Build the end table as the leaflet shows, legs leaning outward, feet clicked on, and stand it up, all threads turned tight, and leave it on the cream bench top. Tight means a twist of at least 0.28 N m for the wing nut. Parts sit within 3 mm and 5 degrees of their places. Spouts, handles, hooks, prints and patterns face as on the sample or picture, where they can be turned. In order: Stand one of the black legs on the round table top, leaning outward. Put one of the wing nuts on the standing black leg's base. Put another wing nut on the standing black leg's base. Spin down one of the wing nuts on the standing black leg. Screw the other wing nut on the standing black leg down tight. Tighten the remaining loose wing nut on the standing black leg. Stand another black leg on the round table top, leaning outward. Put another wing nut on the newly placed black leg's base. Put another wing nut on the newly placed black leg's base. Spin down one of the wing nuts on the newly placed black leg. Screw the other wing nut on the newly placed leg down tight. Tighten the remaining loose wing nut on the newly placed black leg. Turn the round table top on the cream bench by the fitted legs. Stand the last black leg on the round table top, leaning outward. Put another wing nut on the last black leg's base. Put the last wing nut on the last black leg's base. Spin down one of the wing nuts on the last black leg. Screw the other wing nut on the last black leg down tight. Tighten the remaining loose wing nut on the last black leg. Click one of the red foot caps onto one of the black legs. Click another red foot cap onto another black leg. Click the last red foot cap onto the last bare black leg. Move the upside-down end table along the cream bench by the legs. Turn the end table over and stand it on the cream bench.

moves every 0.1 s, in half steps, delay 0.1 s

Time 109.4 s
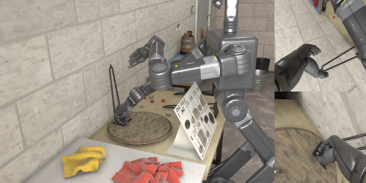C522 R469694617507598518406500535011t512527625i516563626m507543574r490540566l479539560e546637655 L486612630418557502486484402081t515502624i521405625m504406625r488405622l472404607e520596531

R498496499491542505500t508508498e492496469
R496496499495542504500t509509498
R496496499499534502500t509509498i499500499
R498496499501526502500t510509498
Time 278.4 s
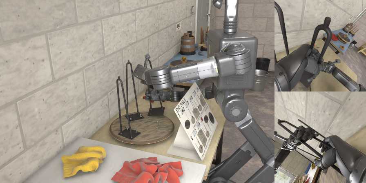C522 R515663647465471411409490539044t516512623i520577624m504564622r487571621l472586609e623662653 L522643657575551542556484419000t515462620i520452621m505449621r488437620l472411609e523602543

Rt499479500i502521500m500523504r501519501l500509499 Lt503475489i500512496m500506499
Rt500483500i501523499m500524502r501518500l501509497 Lt503473488i500513496m500505500r500502500
Rt500493500i500509500r501513500l502508496 Li501514494m500504499
Rt500502500i499499500r500509500l501508496 Lt504471486i501516493m500505499
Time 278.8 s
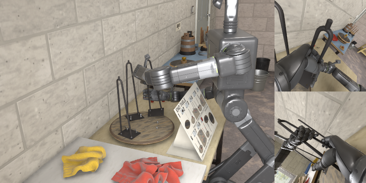C522 R515663647464472411409490540094t515491624i521602625m504597626r488597622l473601604e623662653 L521642657575551542556485419000t514459621i521453624m504453622r488439620l472414610e523602543

Ri499495501m500503500r500504500l500502499 Lt506470484i498521489m501508497r500502500l501498500
Rt500502500i500499499l499498501
Ri501502498 Li497522488m501510495
Ri501503498m500501499 Lt506472484r500502500l499500500
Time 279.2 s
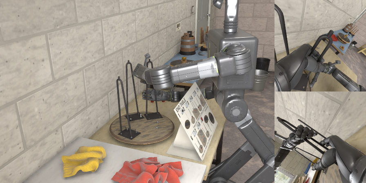C522 R515663647464472411409490540088t515494624i521596627m504598626r488600622l472600605e624662653 L521642657575551542556485419000t514457621i521454624m505453624r488441620l473412609e522601543

Ri500504497 Lt506471484l500501500
Ri500505496 Lm500510495
Ri500503498 Lt507470483m500511495r500502500l500501500
Ri500501500 Ll500501500
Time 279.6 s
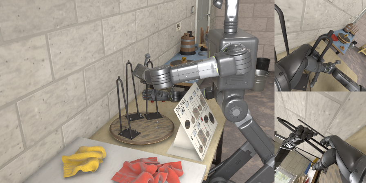C522 R515663647464472411409490540091t515494624i521600624m504599625r488600622l472600605e624662653 L521642657575552542556485419000t513457621i521454624m504454624r488443620l472413610e522601543

R500498500 Lt507470483l500501500
Lm501511494r500502500l500501500
hold
Ll500501500
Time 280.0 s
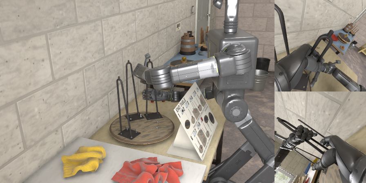C522 R515663647464472411409490540090t515494624i521600625m504599625r488600622l472600605e624662653 L521642657575552542556485419000t513457621i521454624m504455624r488444620l472415610e522601543

R501500504 Lt507469482r500503499
R504502514
R509506526 Ll500501500
R515510539
R521510554
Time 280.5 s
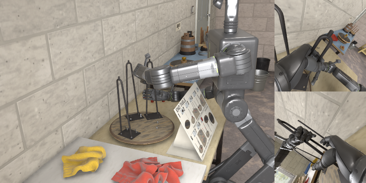C522 R517665652464472411409490540090t515494624i521600625m504599625r488600622l472600605e624662655 L521642657575552542556485419000t513457621i521454624m504455624r488444620l472417610e522601543

R527500567
R525476562 L503498489500504500500
R517444539e524484535 L509498473500514500500e503520487
R506428515 L518500453502524499500
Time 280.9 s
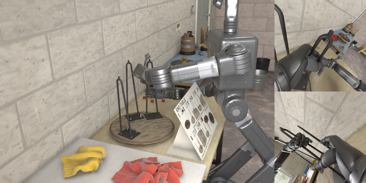C522 R521661663464472411409490540090t515494624i521600625m504599625r488600622l472600605e626660661 L522642656576552540554485417000t513457621i521454624m504455625r488444621l472417610e523602542

R502428501 L526502435504532499500t507469482
R501448498 L528502422504536499500
R501472498 L531502417504540499500
R499490498 L533502416503544497500
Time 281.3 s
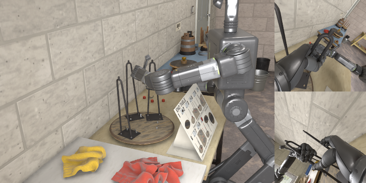C522 R521651663464472411409490540090t515494624i521600625m504599625r488600622l472600605e630658664 L528642643583551523534487407000t513457621i521454624m504455625r488443621l472417610e523607536

L535504416504544499500
L537504415504544499500e500504477
L538506413502544499500
L538506413501544498500r500505498l500501500
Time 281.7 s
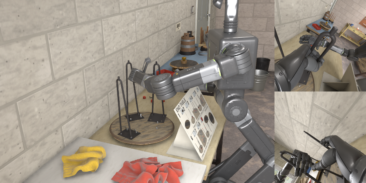C522 R521651664464472411409490540090t515494624i521600625m504599625r488600622l472600605e630658664 L534642627586551501507491401000t513457621i521454624m504455625r488440622l473416609e524608531

L539508415501544498500
L537510422501540498500
L531510433499534498500l500503501
L523516448498524499500e500500492
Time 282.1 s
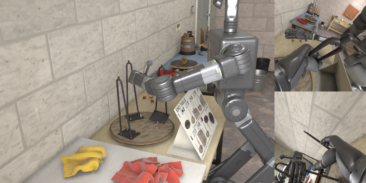C522 R521651663464472411409490540090t515494624i521600625m504599625r488600622l472600605e630658664 L540643612584551480481494402000t513457621i521454624m504455625r488443621l473415609e524610528

L517522464497516497500
L510522476495508497500l499503501
hold
L501514489
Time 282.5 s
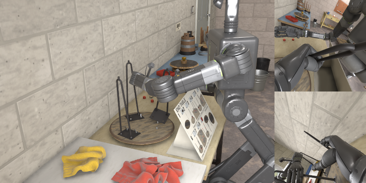C522 R522651663464472411409490540090t515494624i521600625m504599625r488600622l472600605e630658664 L542644608581553474473495404000t513457621i521454624m504455625r488444620l474414609e524610527

L500514492l498502501
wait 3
Ll499503501
R496500499
hold
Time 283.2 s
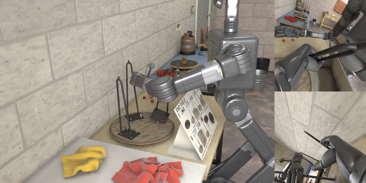C522 R521651664464472411409490540090t515494624i521600625m504599625r488600622l472600605e629658664 L542645608581553474472496404000t513457621i521454624m504455625r488444620l474412609e524610527

Ll498503501
hold
R498498499
hold
R497498497t500499500i500501500m500501500r500501500l500501500
R504498491508500498500
R509500481515500496500
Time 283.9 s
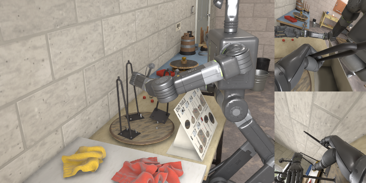C522 R522651663464474410409489539092t515493624i521601625m504600625r488600622l472600605e629658664 L542645608581553474472496404000t513457621i521454624m504455625r488444620l474412609e524610527

R517500472525500493500
R522500467531500492500
R525498462537500490500
R526500460539500491500
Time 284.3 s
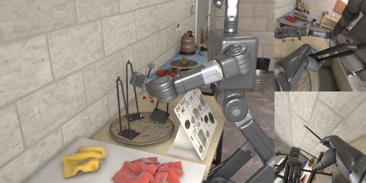C522 R526652657463495407408487537092t515493624i521601625m504600625r488600622l472600605e637654666 L542645608581553474472496404000t513457621i521454624m504455625r488444620l474412609e524610527

R528500457539500489500e551464527
R528502457539500489500e550460532
R526500458539502489500e547456537
R523500456539500491500
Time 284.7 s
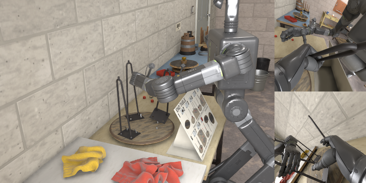C522 R531653650463519409407484534092t515493624i521601625m504600625r488600622l472600605e647647672 L542645608581553474472496404000t513457621i521454624m504455625r488444620l474412609e524610527

R522504450539500489500
R518508445537500490500
R510516437531500492500
R498520434524500496500
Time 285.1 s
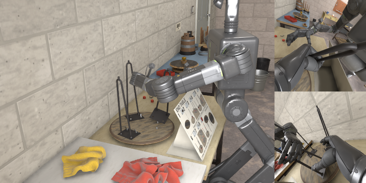C522 R535656640465542416406482530092t515493624i521601625m504600625r488601622l472600605e651639680 L543645608581553474472496404000t513457621i521454624m504455625r488444620l474412609e524610527

R489522443514500498500
R484518457
R489512476
hold
